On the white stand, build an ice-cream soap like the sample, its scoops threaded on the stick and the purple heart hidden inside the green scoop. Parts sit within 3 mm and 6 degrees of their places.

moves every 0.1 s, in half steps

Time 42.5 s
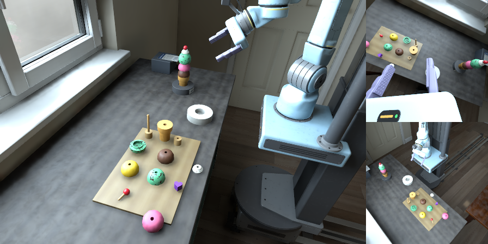C537 R523567443418558502479467592072e628504478

hold
R491516500498500496500
R480538498496500491500
R465564496494500485500
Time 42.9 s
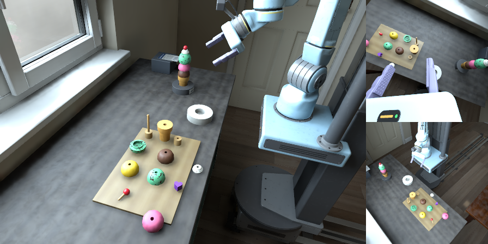C537 R520572443421562501477470592072e625504476

R455586495492498482500
R448596494490498478500
R447598493491498476500
R448598494491498476500
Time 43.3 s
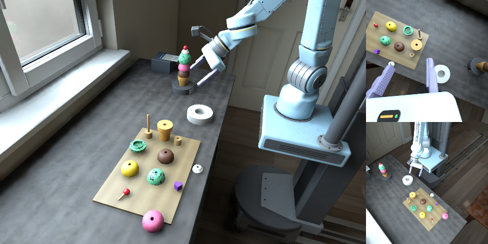C537 R508593441433574495472480594072e606506467

R448600494490498478500
R448598494490498478500
R449598492490498478500
R450596495490500478500
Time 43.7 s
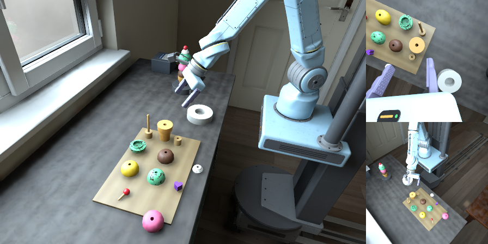C537 R497615440446584489469493595072e581515466

R454596492490500481500
R460584493493498484500
R473562494
R486536497499500497500
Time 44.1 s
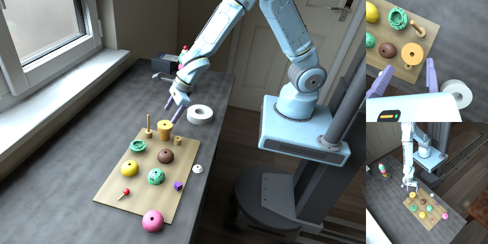C537 R489631438455588485468500595072e562526470

hold
hold
hold
R498502499
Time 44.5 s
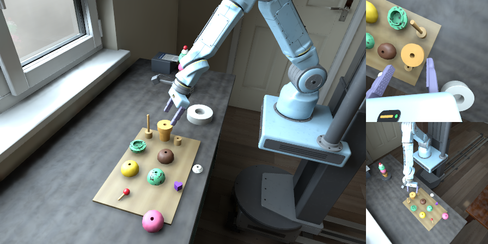C537 R489632438455588485468500595072e561528470

R492518498
R488534493
R484542491
R486540492500500500491
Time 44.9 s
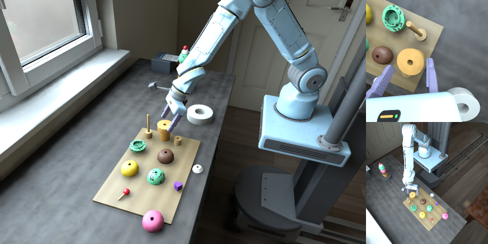C537 R486639437455588485468500595072e557532466

R493530489
R497520485
R499508490
hold
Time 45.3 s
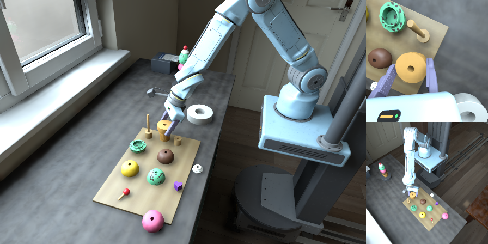C537 R485643435455588485468500595063e554535462

hold
R502500501500500500489
hold
R500500500
hold
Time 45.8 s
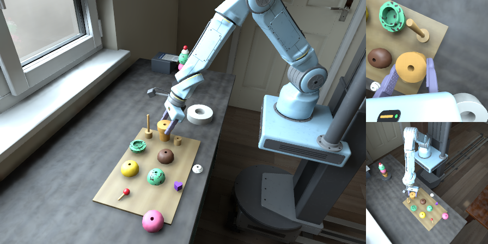C537 R485643435455588485468500595056e554535462

hold
R500500500500500500495
hold
hold
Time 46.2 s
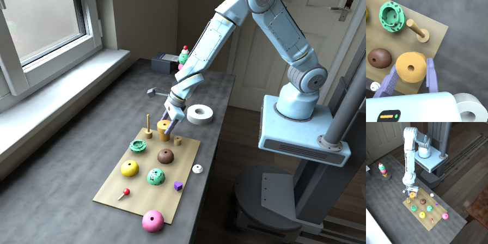C537 R485643435455588485468500595055e554535462

R500478500
R503458502500504500500
R520454518499522502500
R539466533500542500500
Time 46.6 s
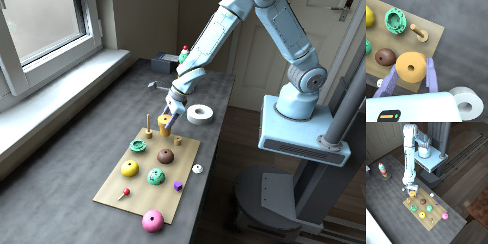C537 R487636436454588488475500597055e559530462

R547478538500554500500
R546490540502560501500
R546494540502564501500
R551496543502566501500
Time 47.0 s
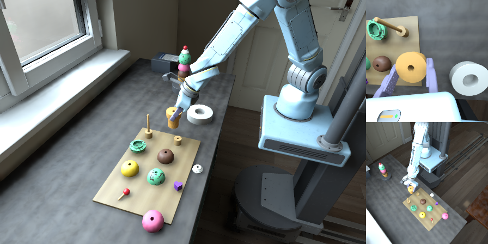C537 R497633445453588508518501598055e571525446

R554496547502566501500e537498447
R554498542502566501500e532498460
R554498542502566501500
R554498542502566501500
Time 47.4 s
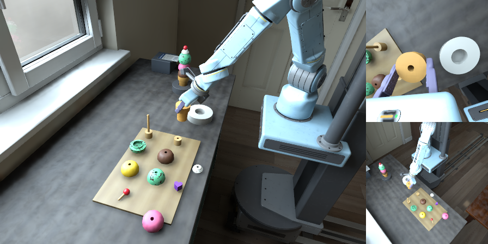C537 R509633454463588530563500578055e578525437

R554498542502566501500
R553498540500564500500
R545498530500552500500
R532498520500536500500
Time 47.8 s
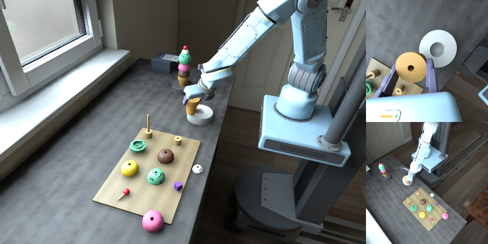C537 R520633463480588543591501542055e581524434

R516500512501520498500
R506500506
hold
hold
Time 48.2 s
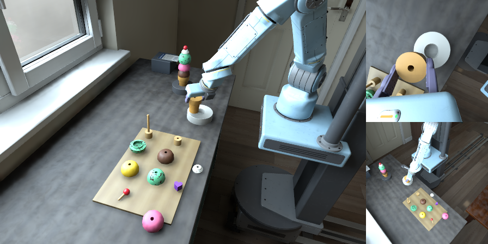C537 R522633464484588545594500533055e580525435

R515502513
R530506528
R532512532
R530520528
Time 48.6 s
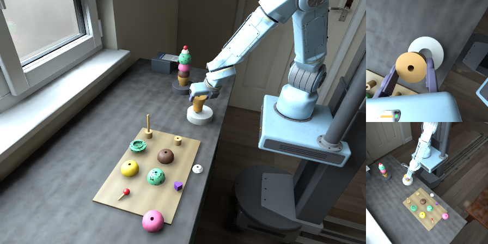C537 R527634469484588545594500534055e581524435

R518528517
R506532506
R500530500
R501522498
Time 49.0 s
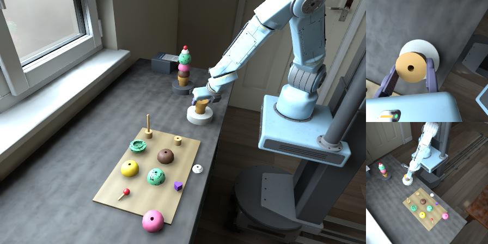C537 R530641471484588545594499533055e578527432

R501512498
hold
R500500500
hold
R500500500500500500510
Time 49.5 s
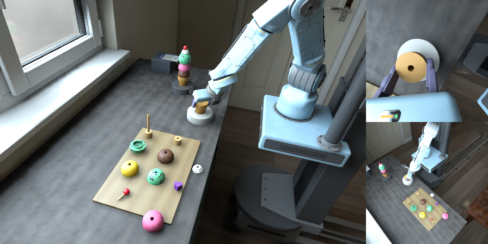C537 R530642471484588545594500534055e577528431

R500500500500500500507
hold
hold
R500500500500500500508
